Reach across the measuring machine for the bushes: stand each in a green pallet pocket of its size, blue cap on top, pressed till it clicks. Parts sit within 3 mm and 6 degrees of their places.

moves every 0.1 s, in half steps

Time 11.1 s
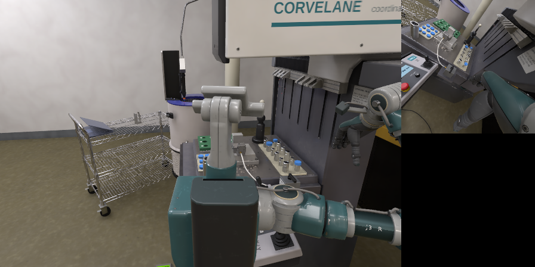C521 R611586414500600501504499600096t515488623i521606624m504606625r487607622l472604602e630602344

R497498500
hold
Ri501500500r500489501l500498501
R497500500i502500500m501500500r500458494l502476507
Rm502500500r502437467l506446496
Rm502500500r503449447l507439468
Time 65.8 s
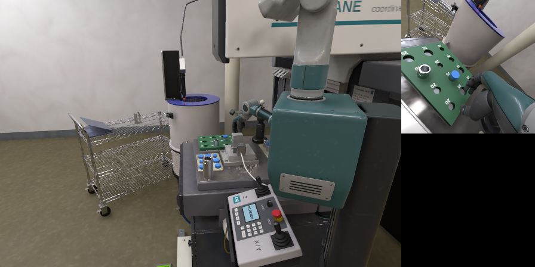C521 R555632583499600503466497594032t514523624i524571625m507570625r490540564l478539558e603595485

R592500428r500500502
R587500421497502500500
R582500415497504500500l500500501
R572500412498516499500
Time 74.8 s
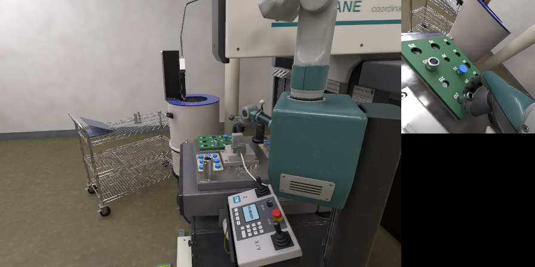C521 R552640580500600500466500594012t514534624i524561625m506562625r490543556l478541551e601598484

R505504491502500497500t502512496m500493497
hold
R502500494
hold
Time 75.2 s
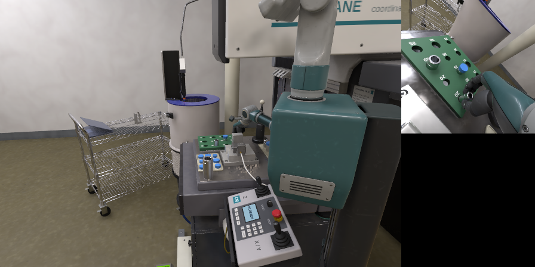C521 R553640579502600501466500594012t515534624i524561625m506562625r490543556l478541551e601599483

hold
hold
R501498498
R501502498
R500504497
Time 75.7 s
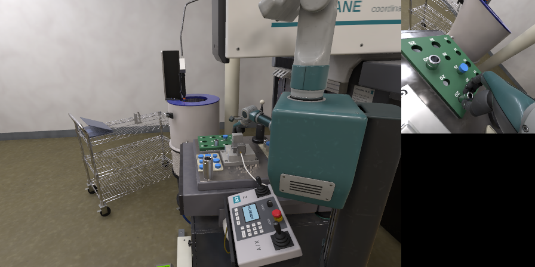C521 R553641579502600501466500594012t515534624i524561625m506562624r490543556l478541551e601599483

R501508496
R501512496
R501516496
R500518497
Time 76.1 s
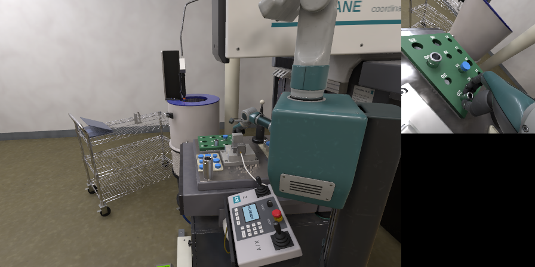C521 R553644579502600501466500594012t515534624i524561625m506562624r490543556l478541551e601600483

R500516497
R502510497
hold
hold
hold
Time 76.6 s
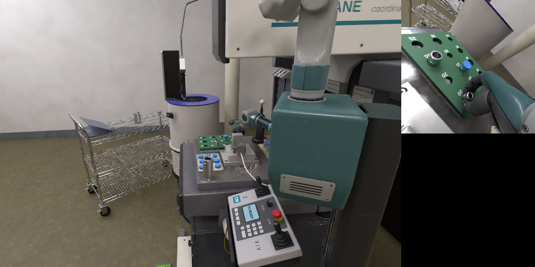C521 R553645579501600501466499594012t515534624i524561625m506562624r490543556l478541551e600600483

R501504498
R501502498498500499500
hold
R500504497
